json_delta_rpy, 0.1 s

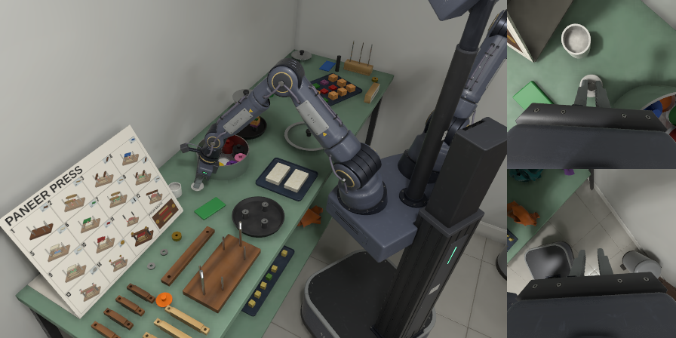R 245 -538 97, 21 -2 -98, -13 -99 0, 22. L 449 562 26, 18 31 -93, 85 -52 0, 13. Base. Camera -591 977 1067, 64 -40 -66, -52 -85 1

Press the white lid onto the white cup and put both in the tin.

{"left": {"position": {"x": 0.5, "y": 1.7, "z": 10.4}, "grip": 0.00}}
